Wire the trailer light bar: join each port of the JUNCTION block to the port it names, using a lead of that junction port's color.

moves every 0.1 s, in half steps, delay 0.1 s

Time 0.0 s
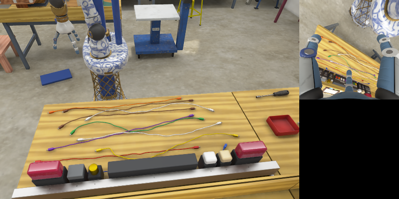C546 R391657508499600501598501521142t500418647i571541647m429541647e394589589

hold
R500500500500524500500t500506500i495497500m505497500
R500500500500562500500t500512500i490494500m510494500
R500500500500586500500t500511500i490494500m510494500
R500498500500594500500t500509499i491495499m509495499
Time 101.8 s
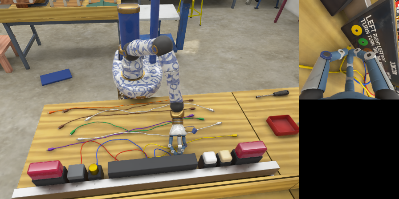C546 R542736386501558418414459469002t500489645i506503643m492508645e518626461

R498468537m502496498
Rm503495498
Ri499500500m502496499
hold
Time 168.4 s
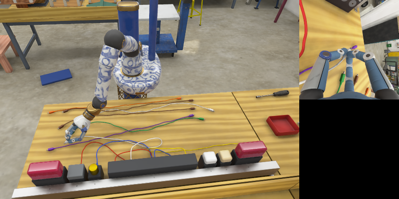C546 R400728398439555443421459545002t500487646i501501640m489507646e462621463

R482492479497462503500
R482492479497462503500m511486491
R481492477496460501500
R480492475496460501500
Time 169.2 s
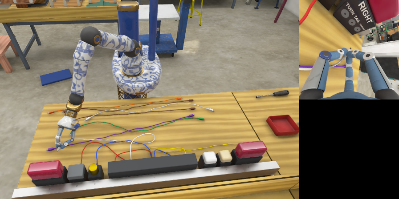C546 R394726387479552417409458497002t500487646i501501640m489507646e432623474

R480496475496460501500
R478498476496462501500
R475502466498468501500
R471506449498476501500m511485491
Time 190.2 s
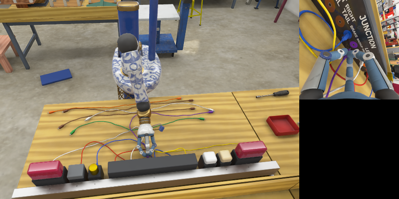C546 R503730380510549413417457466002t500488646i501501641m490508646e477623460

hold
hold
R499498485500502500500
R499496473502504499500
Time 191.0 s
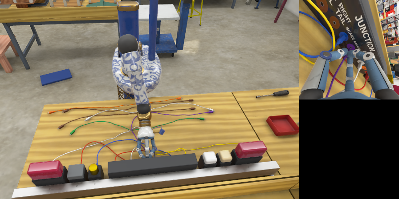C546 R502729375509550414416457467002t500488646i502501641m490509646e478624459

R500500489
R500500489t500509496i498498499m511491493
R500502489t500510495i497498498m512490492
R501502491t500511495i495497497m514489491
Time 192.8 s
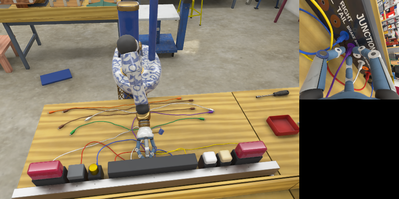C546 R502730376510549414417457465021t500481647i516509646m484509646e476625459

R500500500t500505500i496498500m504498500
Rt500505500i496498500m504498500
R500498500t500505500i496497500m504498500
Rt500505500i496497500m504498500
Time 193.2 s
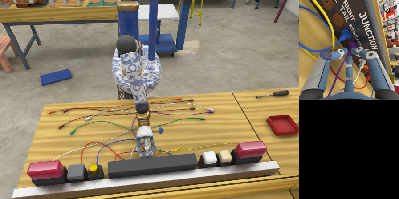C546 R502731377511550414417457465010t500488647i511507647m488507646e476625459

R499498496t500501500i499499500m500499500
R499496492t500512493i485491490m515491491
R502496487t500523485i472484478m528484479
R503496484t500531478i465480467m536480467
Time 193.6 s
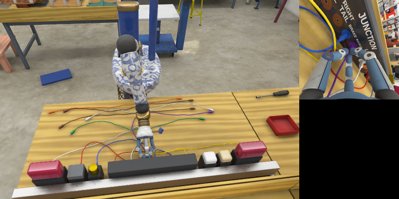C546 R502730377511550414417457465005t500490647i508505646m490506647e476624459

R502498482t500529479m535480468
R502500482i468481469
Rt500528480i468481469
hold
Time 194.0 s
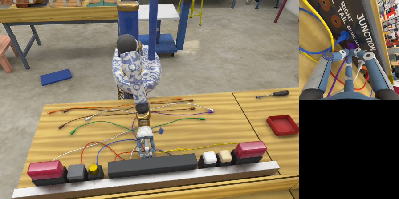C546 R502730376511550414417457465002t500492646i506504645m489505646e476624459

hold
R502504482
hold
R502504482
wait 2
R503506484
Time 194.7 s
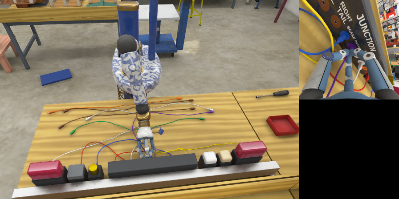C546 R502730376511550414417457465002t500492646i506504645m489505646e476625459

hold
hold
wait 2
R501502491t500525483i471483474m533482472
R499500498t500510492i486491488m519491486
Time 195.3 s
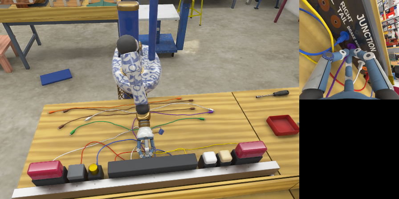C546 R502730376511549414417457465002t500492646i506504645m489505647e477625459

R498498501t500492500i506502499m499502498
R499494504t500486501i513507501m491506500
R505476519498498501500t500486501i515508502m490507501
R514460538498494501500t500490501i511507502
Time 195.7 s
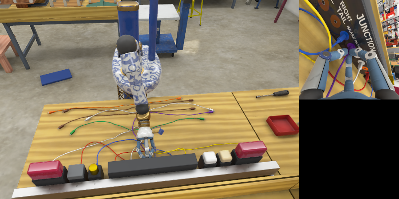C546 R502730376511549414417457465010t500486645i510505644m488506645e476624459

R530464553494482500500t500497501i504503501m497502501
R544476563487472500500
R553490564487466498500t500501500i499499500
R559498564486462497500
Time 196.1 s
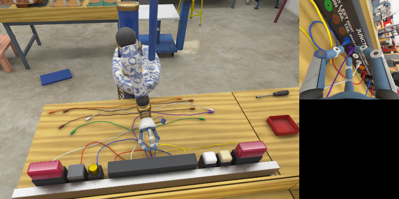C546 R508722387521545413422454457030t500477647i520512646m480511647e475618464

R562502565486462497500
R562504565488462496500
R564504564492462495500
R566504563492462496500
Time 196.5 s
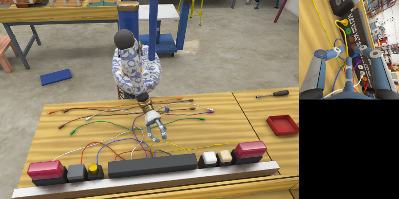C546 R522722401546536419435452442028t500478646i519511646m480511647e473620462

R567506567495460498500
R569504567497460497500
R568502565499460498500
R567502563501460502500
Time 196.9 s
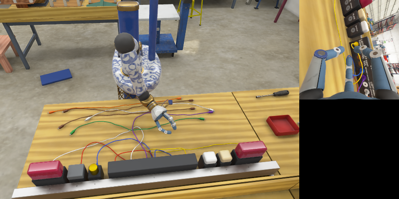C546 R538722416568531433452450428028t500478646i519511646m481511647e474623460

R567502563503460503500
R567502563504460505500
R567502561505460509500
R567500561506462511500
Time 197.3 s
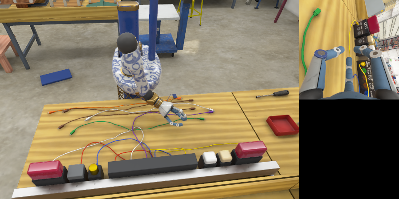C546 R555722432585534460479451415028t500478646i519511646m481511647e479622461

R566498559505464513500
R565500557505464515500
R565502555504464516500
R566504553504464516500
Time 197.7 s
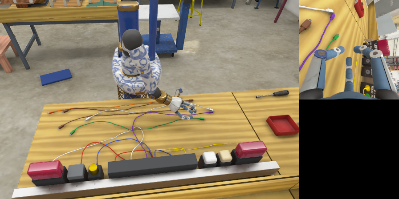C546 R568723444589543482505453412028t500478646i519511646m481511647e483619463

R567512550502466518500
R565522544502468518500e544514499
R558530532501474515500
R545534518499484509500
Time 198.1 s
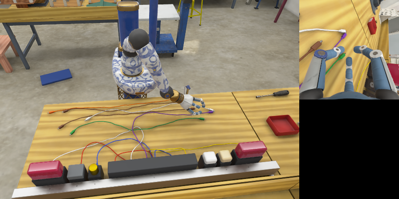C546 R582726456584554506533458416028t500478646i519511646m481511647e491620464

R524522508499492504500
hold
hold
hold
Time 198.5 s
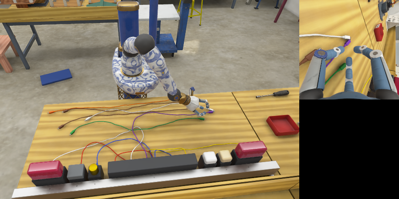C546 R588731459581558513542459419028t500478646i519511646m481511647e497625462

R500500500
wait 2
Re511496507
Re531488521
Re543482531
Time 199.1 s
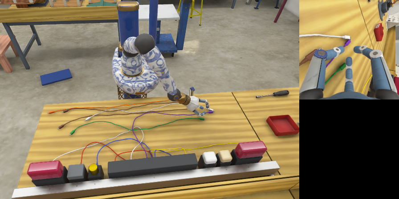C546 R588731459581558513542459419028t500478646i519511646m481511647e497624463

R501498502e548484534
Re546486532
R502498499e530492523
Re512498509
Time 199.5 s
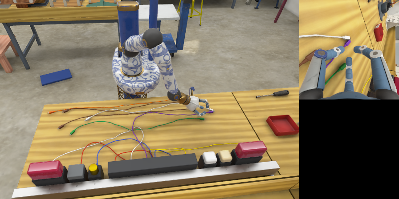C546 R588731459581558513542459419028t500478646i519511646m481511647e507621470

hold
hold
hold
R516504503491502505500t500498500i502501500m498501499
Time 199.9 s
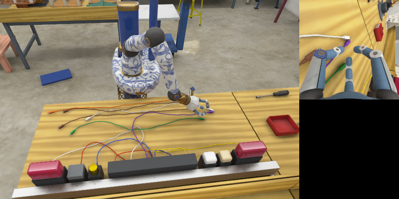C546 R588731459581558513542459419028t500478646i519511646m481511647e509620471

R532508507483502512500
R536512510479502518500m499501500
R531518508480504516500
R518524504488504509500
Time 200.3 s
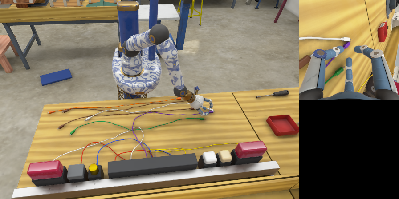C546 R594734460575566504545454424032t500476646i521512646m479512646e514619475

R508526504
R498518507503500497500
R497508510510498492500
R506506506515498488500t500498501
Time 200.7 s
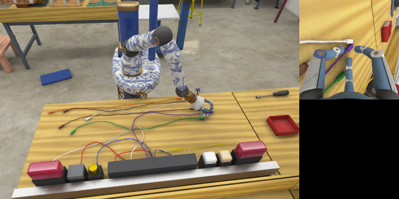C546 R596738461574567502545453424030t500478645i521512646m479512647e518621476

R516506503516498486500t500496502
R520508501515498488500
R519508500513500489500t500495502
R513508500508500493500t500498502i498499500m502498500
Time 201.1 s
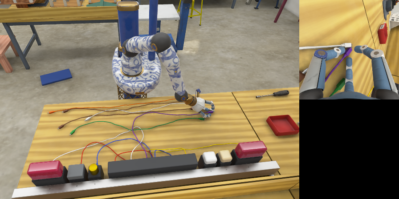C546 R599739462580559510542458419029t500480645i521512646m480512647e517627470

Rt500505501i493496500m507495500
Rt500508501i490495500m509493500
Rt500508501i490494500m509494500
Rt500501500i496498498m503497498
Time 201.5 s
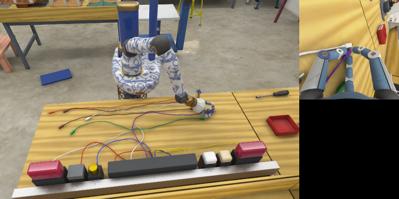C546 R600739462581557512541459418014t500486646i514508647m487509647e516629469

Rt500502498i495497496m506495495
Rt500503497i496498496m507494494
Rt500505498i495497498m507493496
R499502498t500504499i498499500m504494498
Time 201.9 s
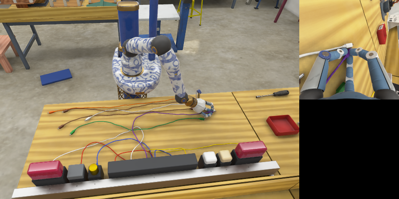C546 R600739462581557512541459418008t500487645i508505643m489509645e517629469

R499506498t500502500i502501502m501496500
R500510500t500501500
R499510498t500501500i502501501m503494498
R499510498t500501500i499500500m504493497
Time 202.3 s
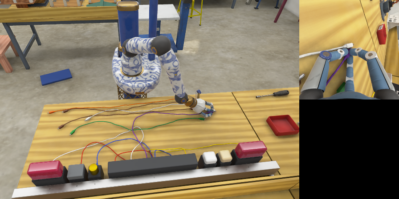C546 R600740462581557512540459418008t500489645i509505644m489510647e517630468

Rt500501500i498499499m505492497
R501508497t500502499i497499498m505491496
R501496497i497498498m506490495e505494509
R501482497m506490496
